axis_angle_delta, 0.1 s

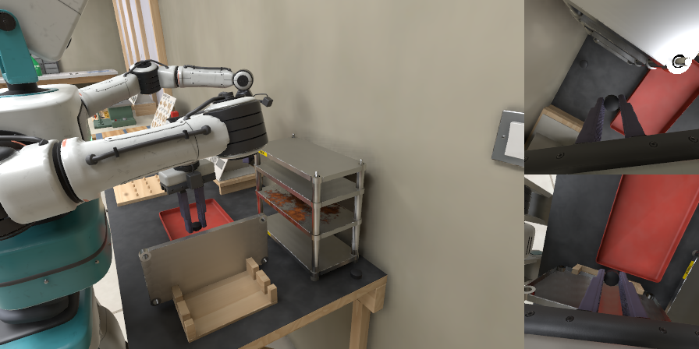R 335 51 150, 1 0 -100, 98 21 1, 28. L 590 267 224, 0 0 -100, -74 -68 0, 28. Base. Camera 192 -678 582, 39 84 -38, 89 -44 -5

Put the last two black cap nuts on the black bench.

right position: -3.8 0.2 -3.6; rotation: 0.04 0.04 -1.00 8.5; gripper: 0.0
left position: -0.2 0.2 -4.4; rotation: 0.00 0.00 -1.00 24.5; gripper: 0.0
base: 0.0 0.0 0.0
